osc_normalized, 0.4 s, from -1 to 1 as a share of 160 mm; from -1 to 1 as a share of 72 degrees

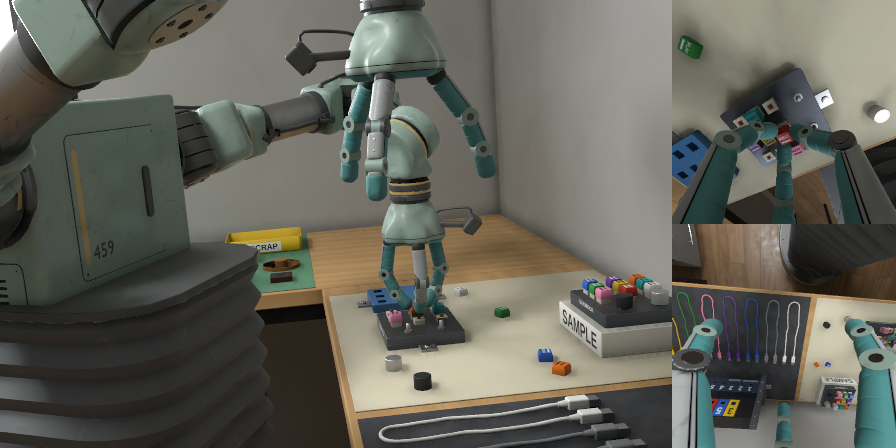R 452 -18 286, 0 0 -100, 0 100 0, 142, tips 0 -82 147, 71 41 147, -71 41 147. L 358 323 53, 0 0 -100, 43 -90 0, 16, tips 0 16 146, 15 -8 146, -14 -8 146. Base. Camera 662 -716 374, -37 91 -18, 93 36 -9

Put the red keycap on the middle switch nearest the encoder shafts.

[0.000, 0.000, 0.000, 0.000, 0.000, 0.000, -1.00, 0.000, 0.000, 0.000, 0.000, 0.000, 0.000, 0.000, 0.000, 0.000, -0.002, 0.003, -0.063, -0.001, 0.001, 0.019, 0.98, 0.000, 0.000, 0.000, 0.000, 0.000, 0.000, -0.002, -0.007, 0.009, 0.000, 0.000, 0.000]
